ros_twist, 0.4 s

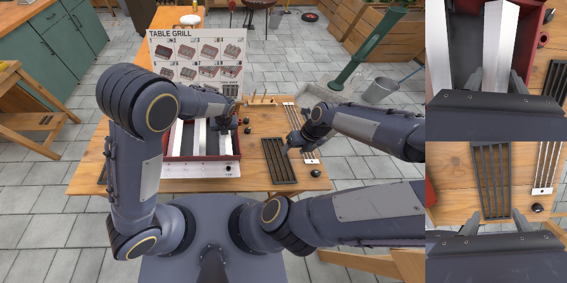R 323 -335 963, 0 0 -100, 3 -100 0, 68. L 448 -66 922, 17 -11 -98, 0 -99 11, 56. Base. Camera 41 -3 1504, 53 -1 -85, -2 -100 0

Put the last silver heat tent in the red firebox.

right_twist: {linear: {x: 0.000, y: 0.000, z: 0.000}, angular: {x: 0.00, y: 0.00, z: 0.00}}
right_gripper: {position: 0.068}
left_twist: {linear: {x: -0.001, y: 0.003, z: -0.016}, angular: {x: 0.18, y: -0.01, z: -0.01}}
left_gripper: {position: 0.046}
cmd_vel: {linear: {x: 0.000, y: 0.000}, angular: {z: 0.000}}
